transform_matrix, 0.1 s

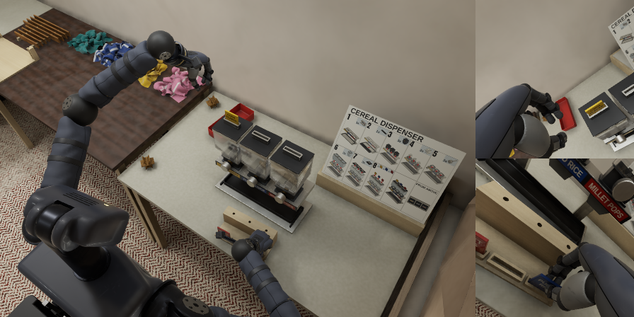R 474 -146 55, 0 0 -100, 100 3 0, 0, tips 15 39 124, 24 55 125, 6 55 125, -10 40 63, -21 39 57. L 645 157 580, 0 -1 -100, -100 5 0, 20, tips 15 -29 124, 24 -64 125, 6 -65 125, -10 -41 66, -21 -39 60. Base. Camera -22 -472 1337, 50 38 -78, 56 -83 -5
right matrix: -0.026 1.000 -0.001 0.474 1.000 0.026 -0.003 -0.146 -0.003 -0.001 -1.000 0.055; gripper: 0.000; thumb: 0.015 0.039 0.124; index: 0.024 0.055 0.125; middle: 0.006 0.055 0.125; ring: -0.010 0.040 0.063; little: -0.021 0.039 0.057
left matrix: -0.053 -0.999 0.003 0.645 -0.999 0.053 -0.010 0.157 0.010 -0.004 -1.000 0.580; gripper: 0.020; thumb: 0.015 -0.029 0.124; index: 0.024 -0.064 0.125; middle: 0.006 -0.065 0.125; ring: -0.010 -0.041 0.066; little: -0.021 -0.039 0.060
base: 0.000 0.000 0.000

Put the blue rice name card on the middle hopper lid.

right matrix: -0.027 1.000 0.000 0.474 1.000 0.027 -0.002 -0.145 -0.002 0.000 -1.000 0.065; thumb: 0.016 0.055 0.118; index: 0.022 0.046 0.122; middle: 0.006 0.047 0.122; ring: -0.010 0.040 0.061; little: -0.020 0.040 0.054
left matrix: -0.053 -0.999 0.003 0.645 -0.999 0.053 -0.010 0.157 0.010 -0.004 -1.000 0.581; ring: -0.010 -0.041 0.065
